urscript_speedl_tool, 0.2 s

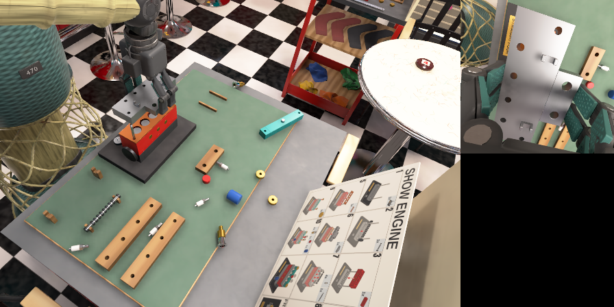R -140 522 545, 0 100 0, 86 0 -50, 86. Base. Camera 724, 8 80 60, 100 -10 0

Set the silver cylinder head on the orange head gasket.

speedl(in_tool([-0.001, -0.002, 0.034, 0.00, 0.00, 0.00]), a=5)
rq_move(82)
set_base([0.000, 0.000, 0.00])
